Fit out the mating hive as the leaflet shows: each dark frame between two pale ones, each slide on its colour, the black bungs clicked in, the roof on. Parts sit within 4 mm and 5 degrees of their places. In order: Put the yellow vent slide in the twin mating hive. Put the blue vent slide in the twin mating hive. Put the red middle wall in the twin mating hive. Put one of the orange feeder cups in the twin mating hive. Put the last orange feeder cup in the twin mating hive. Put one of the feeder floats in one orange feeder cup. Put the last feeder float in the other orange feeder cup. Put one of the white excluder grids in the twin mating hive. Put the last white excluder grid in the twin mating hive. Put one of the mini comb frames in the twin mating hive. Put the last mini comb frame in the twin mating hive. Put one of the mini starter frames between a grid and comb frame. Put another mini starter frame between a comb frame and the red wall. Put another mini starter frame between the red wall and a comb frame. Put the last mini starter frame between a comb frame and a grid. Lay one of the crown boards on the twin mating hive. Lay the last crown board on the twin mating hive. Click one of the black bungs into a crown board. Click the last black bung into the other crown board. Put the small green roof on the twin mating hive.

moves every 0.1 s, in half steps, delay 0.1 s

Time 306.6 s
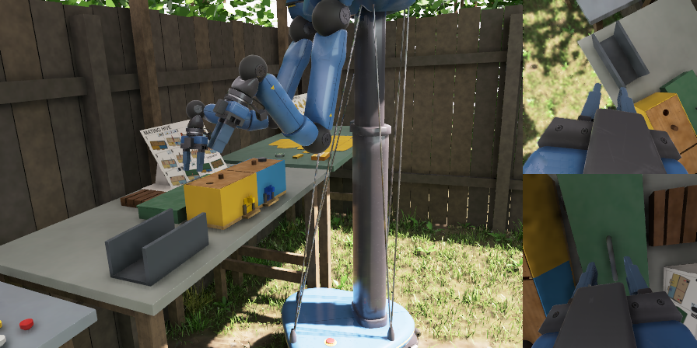C514 R426597642489597477410500543050e507552682 L465553522451585479460500591032e537558573

R494552500500502503500
R500542500
R503528500
R500514500500500500500
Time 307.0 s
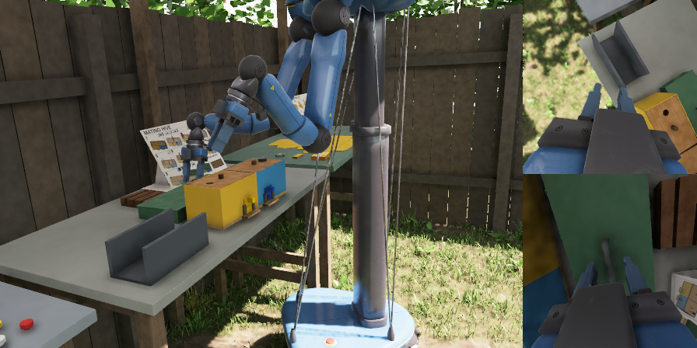C514 R425607642488597477410500544050e508553682 L465553522451585479460500591032e537558573

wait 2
R500498500500500500460
R501500502500500500460
R501500502500500500460
hold
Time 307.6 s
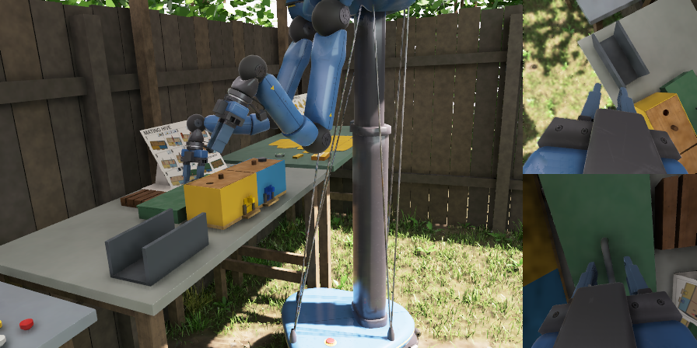C514 R425609642488597477410500544050e508553682 L465553522451585479460500591032e537558573

hold
hold
R500498500500500500460
R500498500500500500471
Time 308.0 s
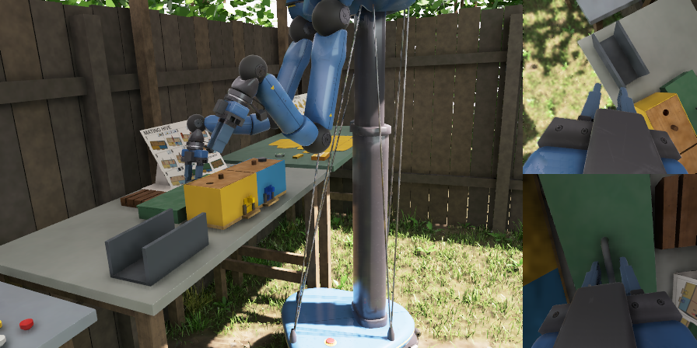C514 R425609642488597477410500544029e508553682 L465553522451585479460500591032e537558573

hold
hold
hold
hold
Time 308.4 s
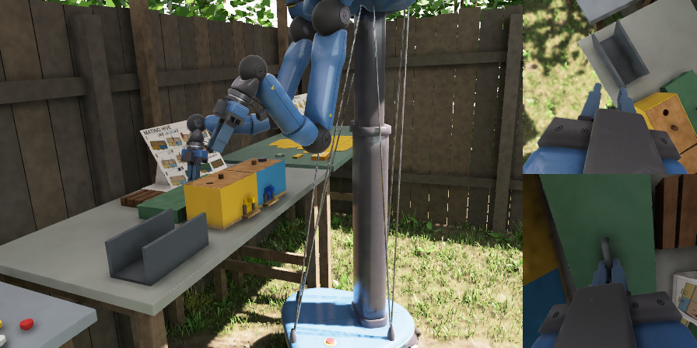C514 R425608642488597477410500544012e508553682 L465553522451585479460500591032e537558573

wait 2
R497488500
R496476501
R494460502
R500450503
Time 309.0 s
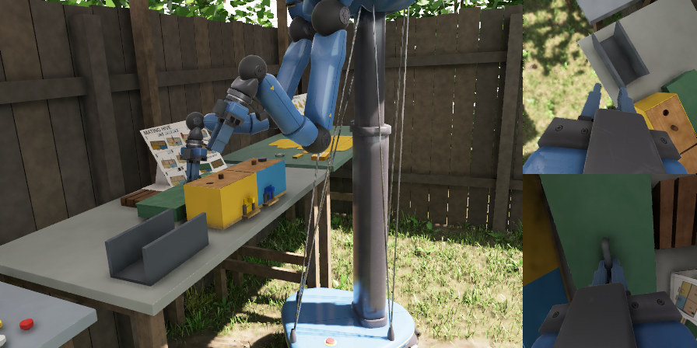C514 R425606642489597477410500544011e507552682 L465553522451585479460500591032e537558573

R502448506
R509456514
R521474534
R535492557500502500500
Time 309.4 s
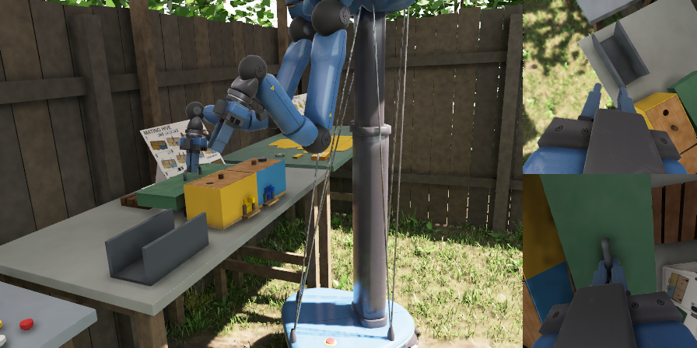C514 R426596644488597477410500544011e507552682 L465553522451585479460500591032e537558573

R544498570
R546500573500502500500
R548500575500502500500
R548502575
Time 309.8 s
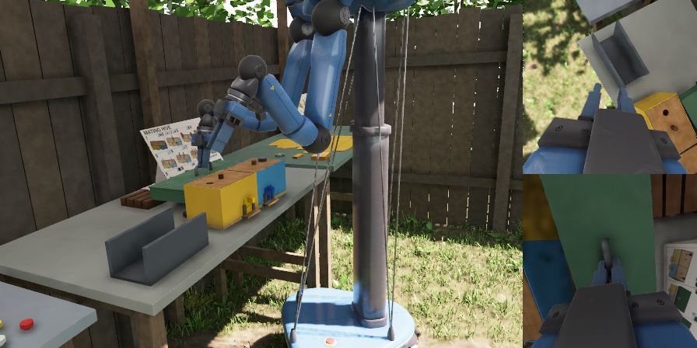C514 R435597659488596476411500545011e518557688 L465553522451585479460500592032e537558573

R544504573500502500500
R542508572
R541514567502504499500
R537518563
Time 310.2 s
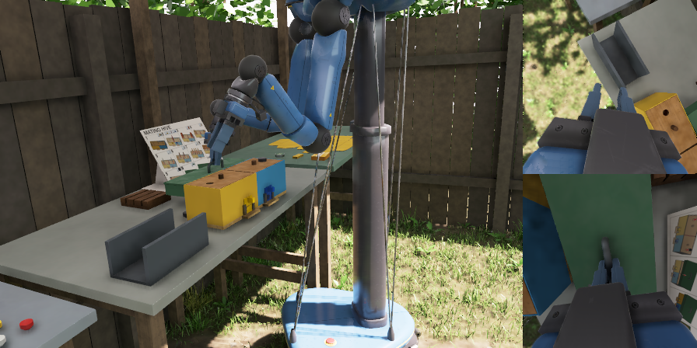C514 R445598675488596476411500546011e529559693 L465553522451585479460500591032e537558573

R532518557
R527516545
R515508524
R504500507
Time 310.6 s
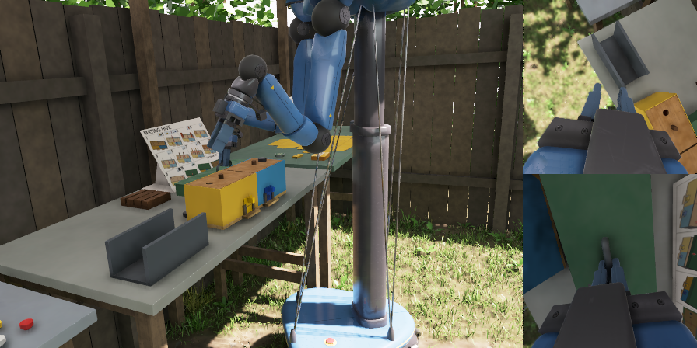C514 R452603686488597477412500547011e537560694 L465553522451585479460500591032e537558573

hold
hold
hold
hold
hold
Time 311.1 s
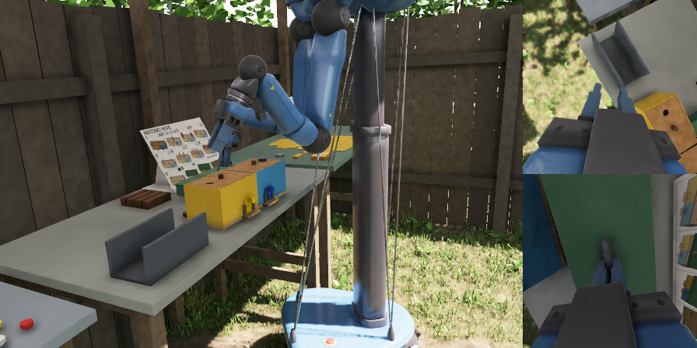C514 R452603687488597477412500547011e538560694 L465553522451585479460500591032e537558573

hold
hold
R502512499
R502524499
R501522502
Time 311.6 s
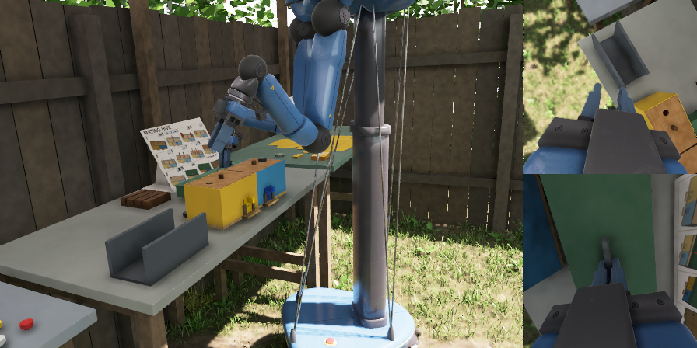C514 R452606686488597477412500547011e538560694 L465553522451585479460500591032e537558573

R501512502
R501506502
hold
hold
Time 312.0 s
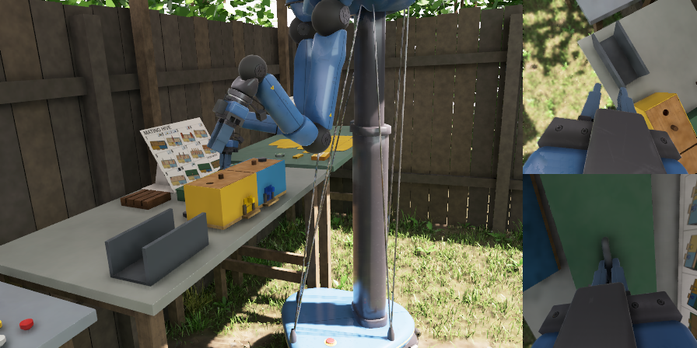C514 R452608687488597477412500547011e538560694 L465553522451585479460500591032e537558573

R502500499501500502525
hold
hold
hold
hold
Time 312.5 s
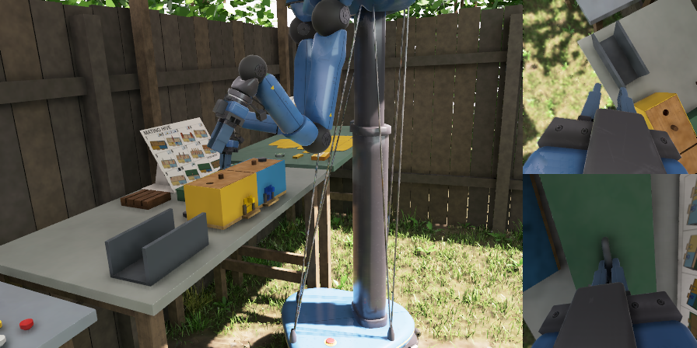C514 R452609687487597477412499547011e539560694 L465553522451585479460500591032e537558573

hold
hold
hold
hold
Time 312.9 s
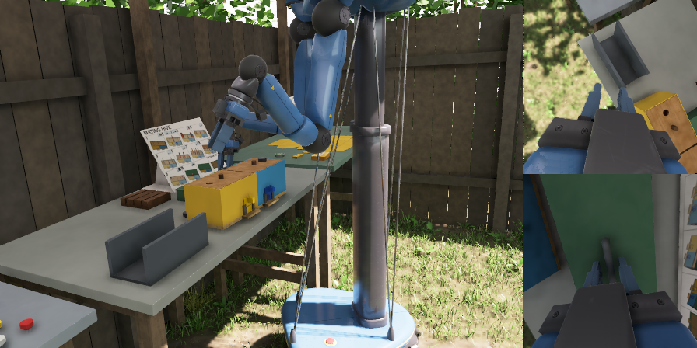C514 R452609686487597477412499547036e539560694 L465553522451585479460500591032e537558573

hold
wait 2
R500482500
R500462500
R500454497500498500500
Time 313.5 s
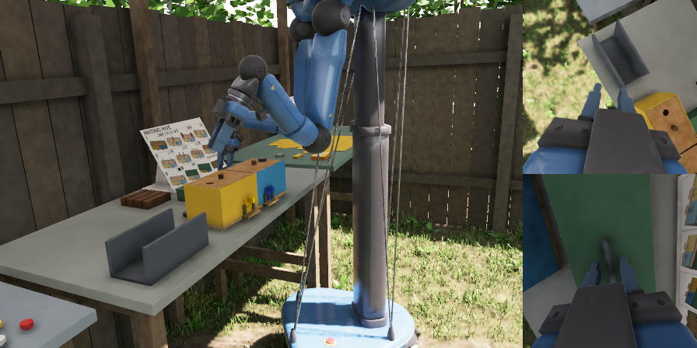C514 R452606686487597478412499547036e539560694 L465553522451585479460500591032e537558573

R497454490499494498528
R488462471499484498500
R479474447502474499500
R472482427502468499500
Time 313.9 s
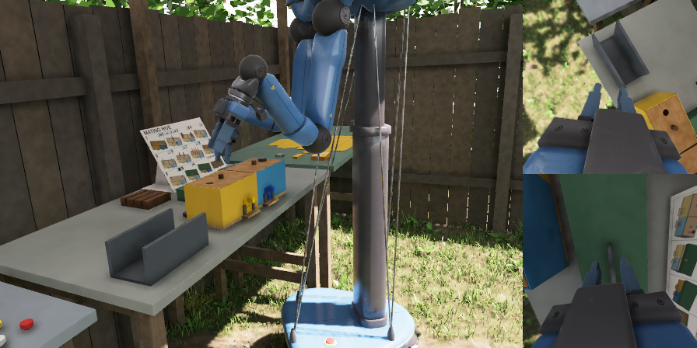C514 R450597682489597476408499539036e535560694 L465553522451585479460500591032e537558573

R467486415502466499500
R464490410503464500500
R462494409501464502500
R462496409500466500500
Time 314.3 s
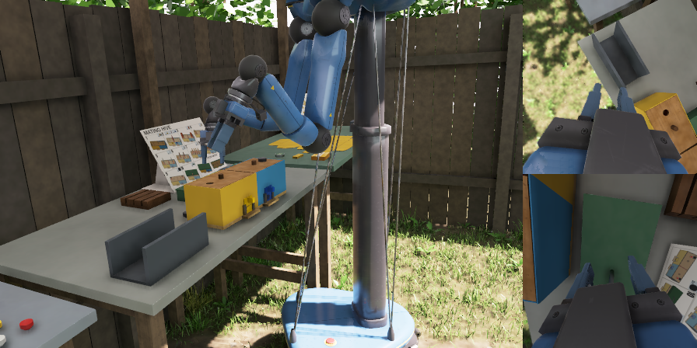C514 R442595663496597477401499513064e523558691 L465553522451585479460500591032e537558573

R462496409500468500500
R461496407501468502500
R461496407501466502500
R461498410500466500500
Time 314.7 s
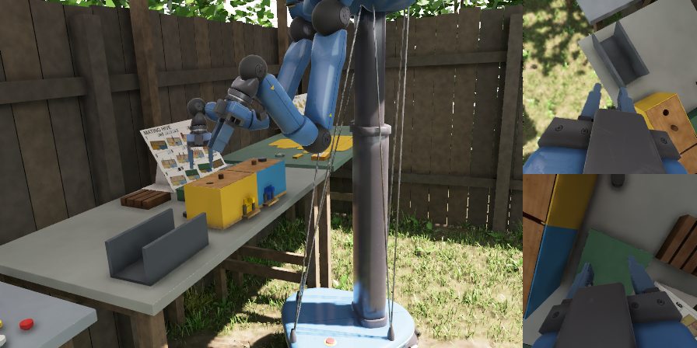C514 R434594643502597478401499488064e508553683 L465553522451585479460500591032e537558573

R462498412500466500500
R463498416501466502500
R467498423501468502500
R475498443501474502500
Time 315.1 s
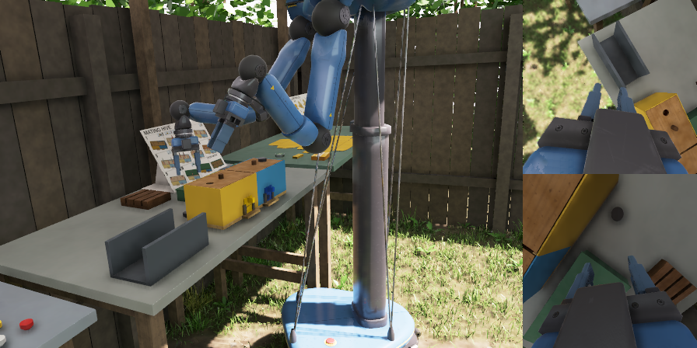C514 R425594624508598480407500462064e494543671 L465553522451585479460500591032e537558573

R485498463501482502500
R493498485
R497498497498498501500
hold
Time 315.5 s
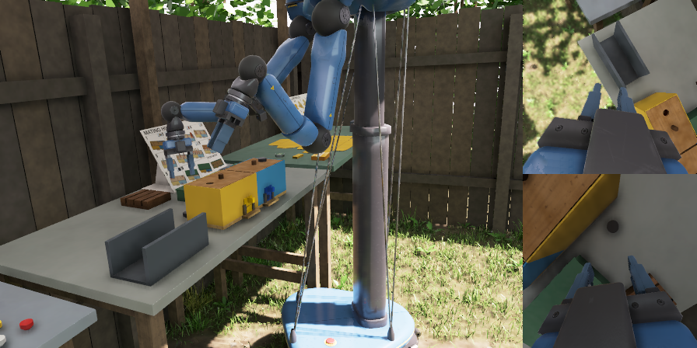C514 R422594617510598482412500452064e487536665 L465553522451585479460500591032e537558573

hold
hold
hold
hold
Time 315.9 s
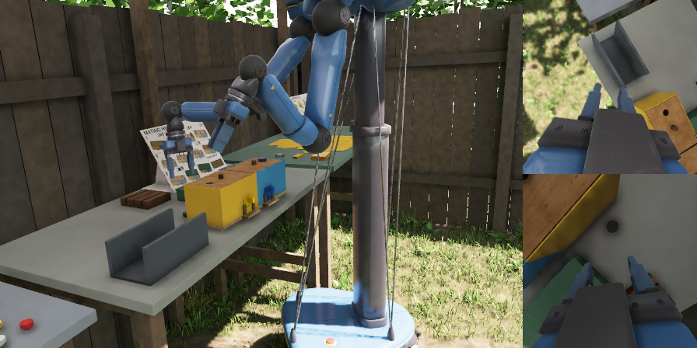C514 R422594617509598481412499452064e487536665 L465553522451585479460500591032e537558573

hold
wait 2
B502504498
B507515494
B513528490
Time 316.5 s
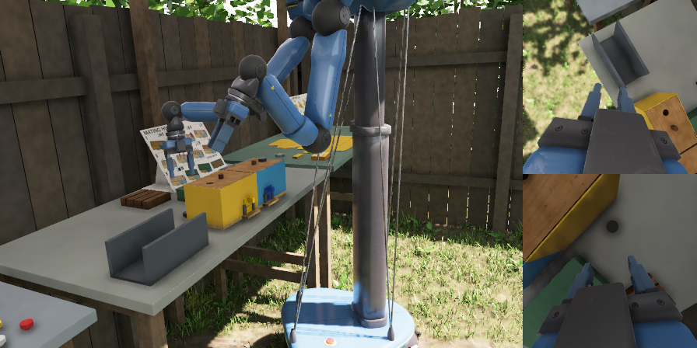C514 R422594617509598481412499452064e487536665 L465553522451585479460500592032e537558572

B515534488
R497504487 B513529489
B508516494
hold
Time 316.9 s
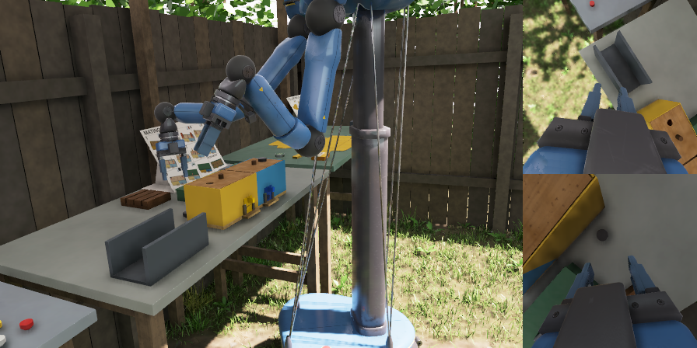C514 R416594608509598481411499455064e483536654 L456553511451585481463500593032e530558560

hold
hold
hold
hold
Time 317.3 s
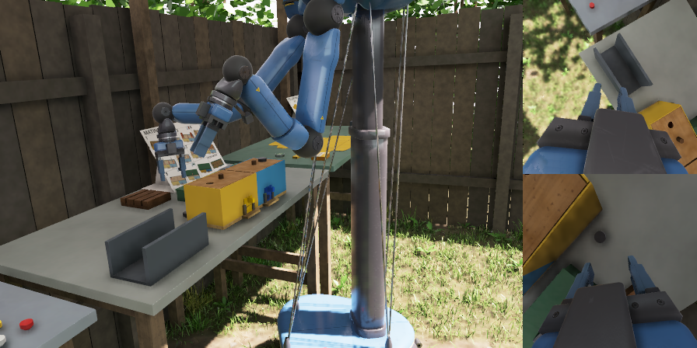C514 R416593609509598481411499455064e483536653 L456552513450585480463500593032e530558559

hold
hold
hold
hold
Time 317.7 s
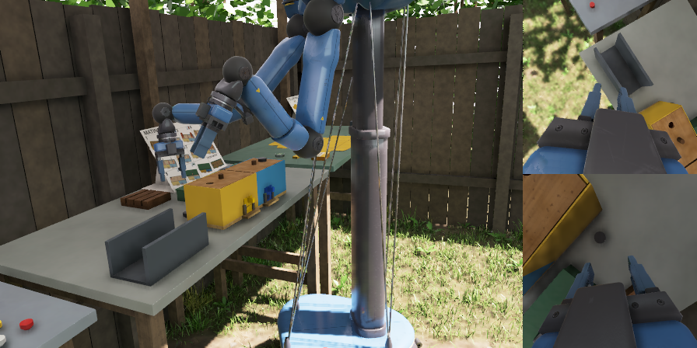C514 R415594607509598481411500455064e483536653 L455554510451585481463500593032e530558559

R517510499498508501500
R530530483500518500500
R541550471500524500500
R545558467500524500500
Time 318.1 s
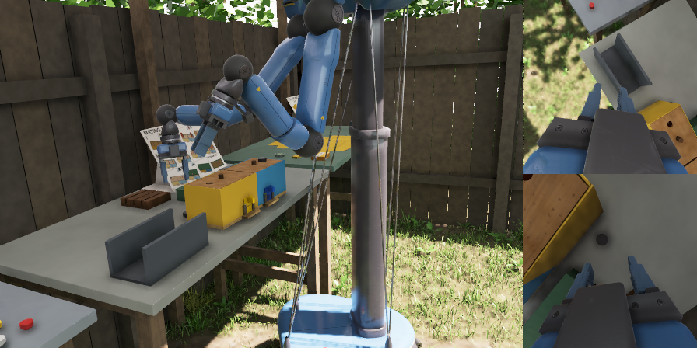C514 R419597606507598480408499461064e486538653 L455552512451585480463500593032e530558559

R535558476500520500500
R519544489499512498500
R507524499499506498500
hold
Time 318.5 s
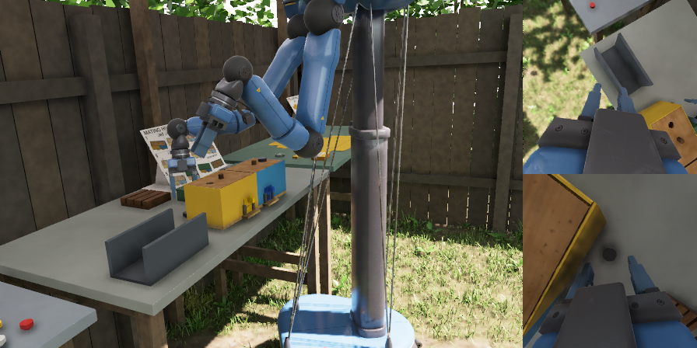C514 R426609601505598480403500475064e492542653 L455553511451585481463500593032e530558559

hold
hold
hold
hold
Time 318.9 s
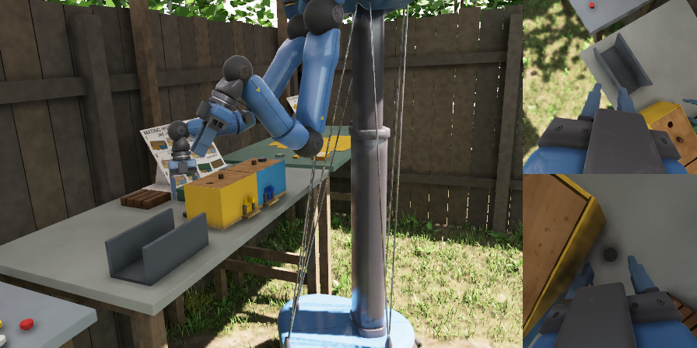C514 R426610601505598479403500476064e492543653 L455553511451585480463500593032e530558559

hold
hold
hold
hold
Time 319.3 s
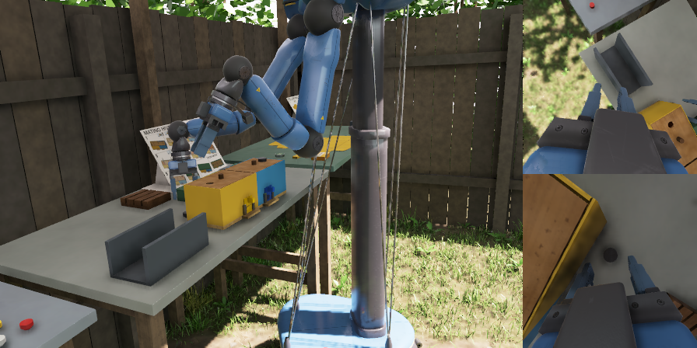C514 R426610601505598479403500476064e492543653 L455553511451585481463500593032e530558559

R500500497
hold
hold
hold
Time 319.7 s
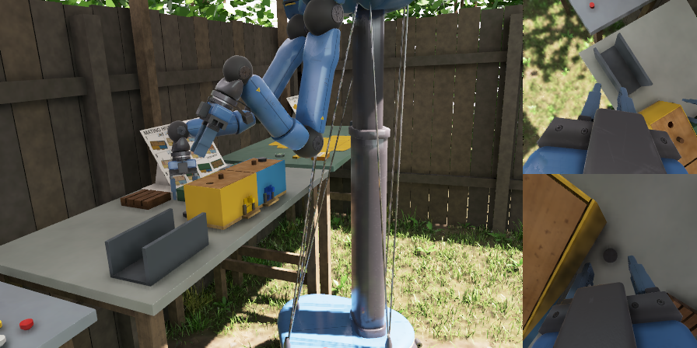C514 R426610601505598479403500476064e492542653 L455553511451585481463500593032e530558559

hold
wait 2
R500522500
R500544500
R500550497501500502500
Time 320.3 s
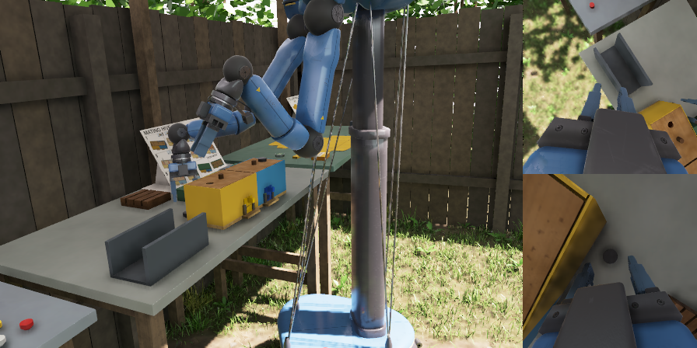C514 R426613601505598479403500476064e491542653 L455553511451585481463500593032e530558559

R500548497
R500538500
R500526500500500500500
R500512500
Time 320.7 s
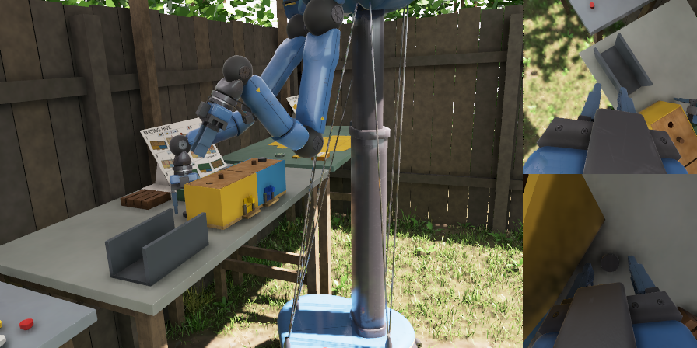C514 R426623600505598480403500476064e489540651 L455553511451585481463500593032e530558559

R500502500
hold
R500498500500500500460
R500500500500500500460
R500500500500500500460
hold
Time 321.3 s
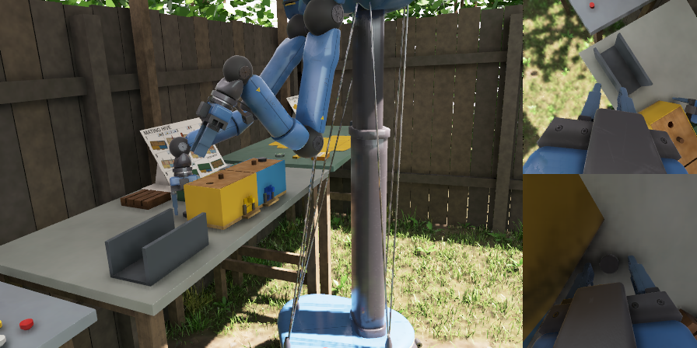C514 R426624600505598480403500476064e488539650 L455553511451585481463500593032e530558559

R501498502500500500460
R501500502500500500460
R500500500500500500468
hold
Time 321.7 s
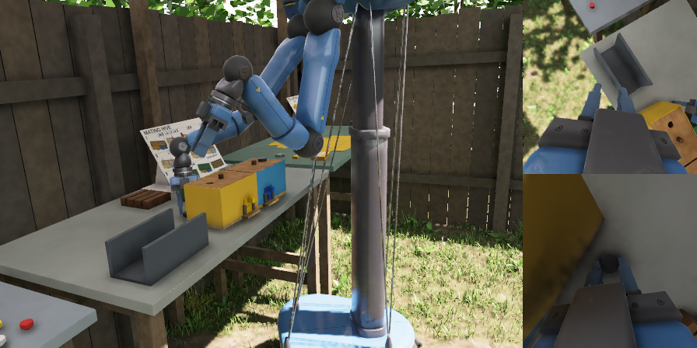C514 R426624600505598480403500476031e488539650 L455553511451585481463500593032e530558559

hold
hold
R500476500
R500446500502504499500
R494420500502512499500
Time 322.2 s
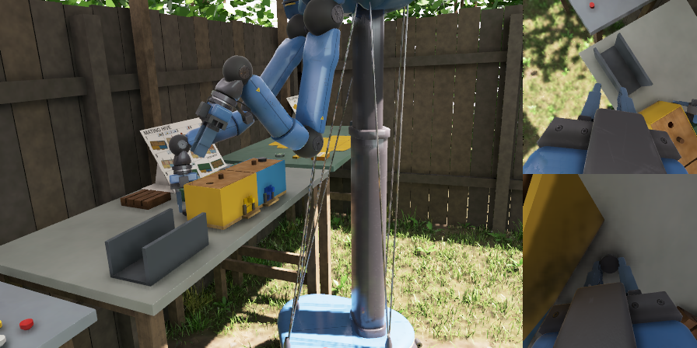C514 R426620600505598480403500476031e489540651 L455553511451585481463500593032e530558559

R489402499504518499500
R483398496504524499500
R481404490504532499500
R484420484506536498500
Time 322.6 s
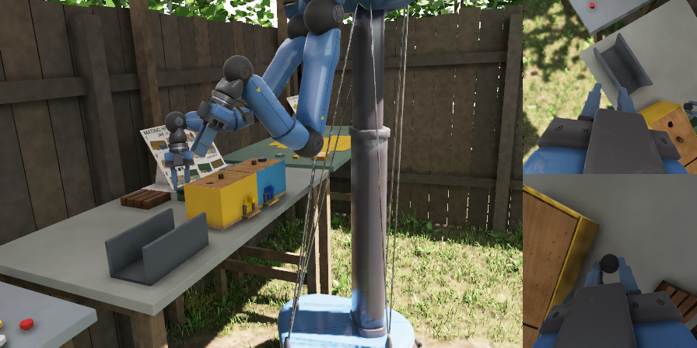C514 R423599600502598482400500492031e491541652 L455553511451585481463500593032e530558559

R495436478504536499500
R508450475504538502500
R521458472504538502500
R531466471503538500500
